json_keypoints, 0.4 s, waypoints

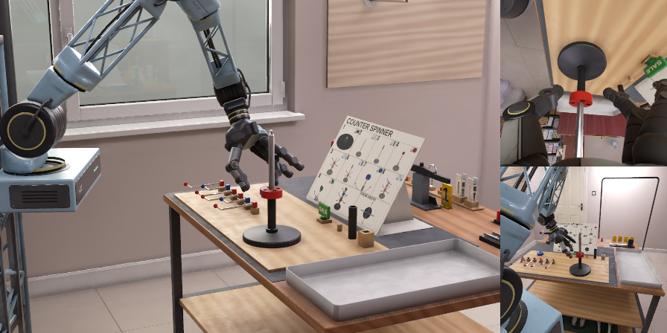R 613 207 158, 28 -43 -86, 84 54 1, 73, tips 0 -49 176, 30 124 158, 0 47 178, -30 124 157. Base. Camera 564 -1870 702, 1 97 -24, 100 -1 -1
{"arm": {"points": [578.6, 258.8, 260.4, 573.4, 181.8, 157.3, 651.8, 231.9, 158.0], "thumb": [0.0, -49.1, 175.7], "index": [30.3, 123.5, 157.7], "middle": [0.0, 47.2, 178.4], "ring": [-30.3, 124.1, 157.4]}, "base": [0.0, 0.0, 0.000]}

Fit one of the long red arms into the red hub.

{"arm": {"points": [519.6, 327.6, 246.8, 555.6, 275.9, 139.8, 586.3, 331.5, 142.2], "thumb": [0.0, -33.1, 175.8], "index": [30.3, 124.4, 156.9], "middle": [0.0, 31.3, 178.4], "ring": [-30.3, 124.6, 156.7]}}
